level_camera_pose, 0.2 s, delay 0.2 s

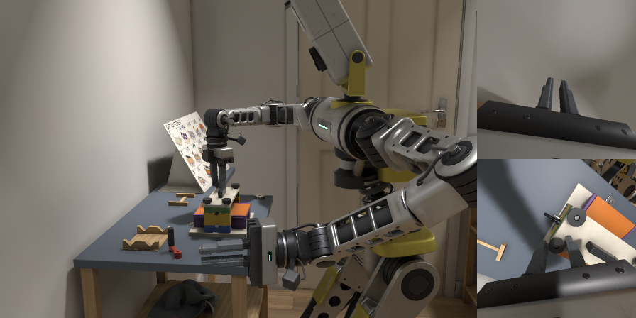R -74 398 1473, 0 100 0, 59 0 -81, 33. L -62 342 784, -99 0 -12, 0 -100 0, 13. Base. Camera 511, -1 21 98, 100 2 0
R482599618500600500559500419033 L484586446401500488500400500013 B500500500

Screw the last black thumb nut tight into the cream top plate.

R482599618500600500468500405000
